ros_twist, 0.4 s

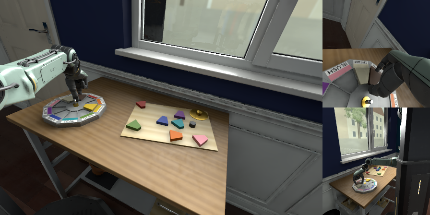R 181 435 44, 0 0 -100, 15 99 0, 32, tips 19 21 148, 20 90 150, 8 53 76, -14 51 67. Camera 295 -327 440, 37 76 -54, 92 -37 10

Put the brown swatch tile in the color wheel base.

twist: {linear: {x: 0.001, y: 0.001, z: 0.033}, angular: {x: 0.00, y: 0.00, z: -0.02}}
gripper: {position: 0.043}
thumb: {thumb_x: 0.001, thumb_y: -0.024, thumb_z: 0.000}
index: {index_x: 0.000, index_y: 0.025, index_z: 0.000}
middle: {middle_x: 0.000, middle_y: -0.001, middle_z: 0.014}
ring: {ring_x: 0.000, ring_y: -0.005, ring_z: 0.013}
